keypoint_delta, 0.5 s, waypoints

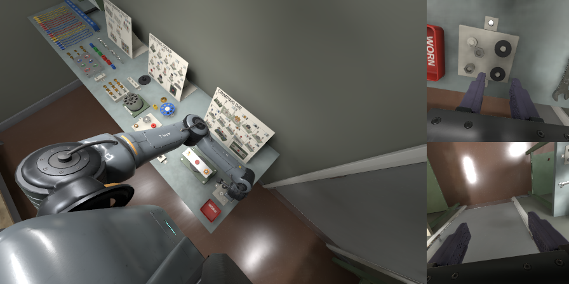R 495 320 -273, 0 100 0, -71 0 71, 94. L 102 859 27, 0 100 0, 71 0 70, 41. Base. Head 45 69. Camera 931, 0 93 36, 100 0 0

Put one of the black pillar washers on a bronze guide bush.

R500500500500500500500500500 L500538499502499501502499501 B500500500 E499500
